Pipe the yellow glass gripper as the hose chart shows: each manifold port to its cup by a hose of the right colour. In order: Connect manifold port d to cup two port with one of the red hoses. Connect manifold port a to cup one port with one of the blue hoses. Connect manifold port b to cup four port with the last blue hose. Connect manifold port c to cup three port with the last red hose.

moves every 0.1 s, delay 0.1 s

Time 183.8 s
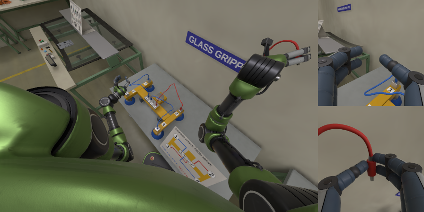C560 R617558339594489533515427433008t500488643i512511646m488513646e563634289 L431651397501493600600505499028t500523646i512478646m488478647e451657264

R433471537517479510500t500521489i500483492m500481491
R432474536515478509500t500524487i500480490m500479490
R431477536514478509500t500526485i500478489m500476489
R430480535512478509500
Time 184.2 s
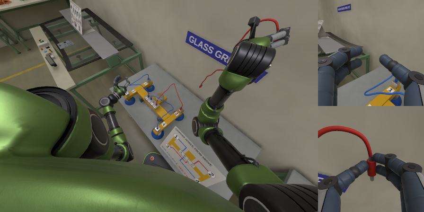C560 R596549351586491551537443427008t500488643i512511646m488513646e554628295 L431651397501493600600505499028t500523646i512478646m488478647e452657264

R429483534511478509500t500526485
R428485533509478508500
R428487532508478508500
R427489532507478508500
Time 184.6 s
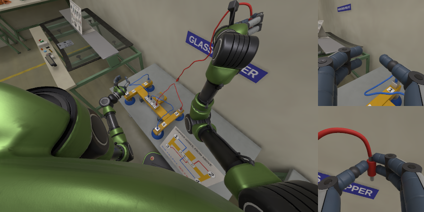C560 R574544363573492568558455432007t500488643i512511646m488513646e545625297 L431651397501493600600505499028t500523646i512478646m488478647e452657264

R427490531507478509500
R426493529506479509500
R425494528505479509500
R424495526505479509500
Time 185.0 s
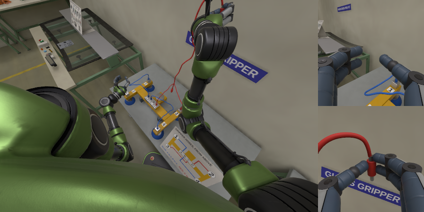C560 R550542374557493582576466444007t500488643i512511646m488513646e537623297 L431651397501493600600505499028t500523646i512478646m488478647e452657264

R423496524504479510500
R423497522503479511500
R424498521502479511500
R426498519502480511500
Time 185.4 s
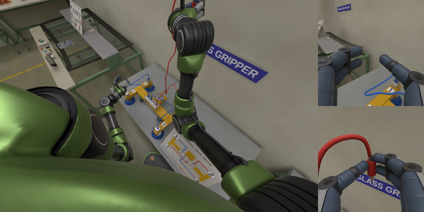C560 R526541382539494592589477461007t500488643i512511646m488513646e530620297 L431651397501493600600505499028t500523646i512478646m488478647e452657264

R429498516501481510500
R434499513501483510500
R440499510500485510500
R446500508500487509500
